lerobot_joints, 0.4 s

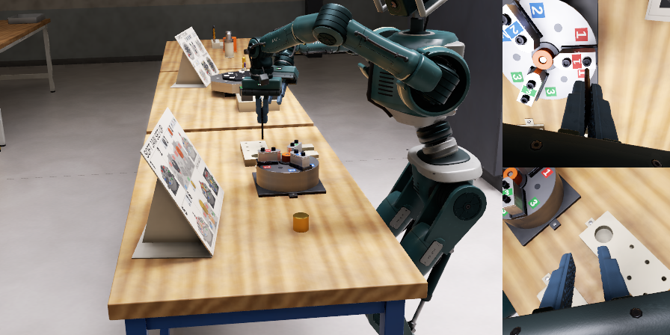R joints 103 91 -101 119 -66 60 -37, 402 -302 199, 31 55 -77, 86 -50 -1, 26. L joints 122 1 -122 78 129 -71 136, 473 -27 208, 0 1 -100, 96 -27 0, 6. Torso joints 372. Base. Camera 671 1836 692, -8 -94 -32, -100 9 -2
{"right_j1.pos": 103.3, "right_j2.pos": 91.4, "right_j3.pos": -100.6, "right_j4.pos": 119.3, "right_j5.pos": -65.9, "right_j6.pos": 60.0, "right_j7.pos": -37.3, "right_grip.pos": 24, "left_j1.pos": 121.6, "left_j2.pos": 0.8, "left_j3.pos": -121.7, "left_j4.pos": 78.0, "left_j5.pos": 129.2, "left_j6.pos": -71.4, "left_j7.pos": 136.0, "left_grip.pos": 5, "t1.pos": 372.0, "forward.pos": 0.0, "left.pos": 0.0, "turn_left.pos": 0.0}

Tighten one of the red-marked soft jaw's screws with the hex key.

{"right_j1.pos": 103.3, "right_j2.pos": 91.3, "right_j3.pos": -100.6, "right_j4.pos": 119.2, "right_j5.pos": -65.9, "right_j6.pos": 60.0, "right_j7.pos": -37.3, "right_grip.pos": 24, "left_j1.pos": 120.6, "left_j2.pos": 0.7, "left_j3.pos": -122.1, "left_j4.pos": 78.4, "left_j5.pos": 128.5, "left_j6.pos": -70.4, "left_j7.pos": 136.4, "left_grip.pos": 0, "t1.pos": 372.0, "forward.pos": -0.1, "left.pos": 0.1, "turn_left.pos": 0.0}
